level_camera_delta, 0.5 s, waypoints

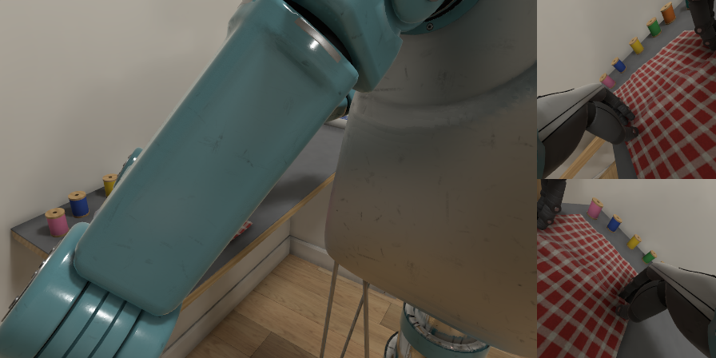R -127 445 702, -1 100 0, -84 -1 55, 9, tips 15 32 125, 21 55 126, 4 58 125. L -236 445 537, -1 100 1, 84 2 -55, 13, tips 15 -31 125, 21 -59 127, 4 -58 125. Base. Camera 461, 1 47 88, 100 -3 0

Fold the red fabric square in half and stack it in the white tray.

R505503497500500500491t501510500i500501500m500490500 L505502496500500500487t501490500i500503499m500510500 B500500500
